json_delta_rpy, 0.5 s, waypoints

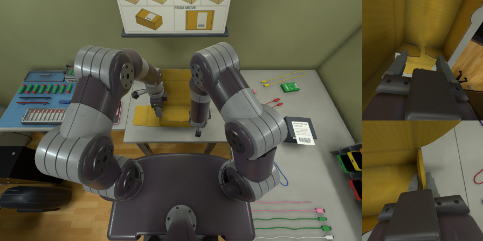R 412 -106 836, 60 -17 -78, 0 -98 21, 21. L 407 108 881, 0 0 -100, -100 -2 0, 77. Base. Head 0 63. Camera 2 -1 1535, 45 0 -89, 0 -100 0

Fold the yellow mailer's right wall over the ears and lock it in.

{"right": {"position": {"x": 2.0, "y": 0.0, "z": -4.0}, "rotation": {"roll": 1.0, "pitch": -0.5, "yaw": -0.5}, "grip": 0.01}, "left": {"position": {"x": -3.4, "y": 0.3, "z": -9.9}, "rotation": {"roll": 0.0, "pitch": 0.4, "yaw": 0.3}}, "base": {"forward": -0.2, "left": 0.2, "turn_left": 0.0}, "head": {"pan": 0.1, "tilt": -0.1}}
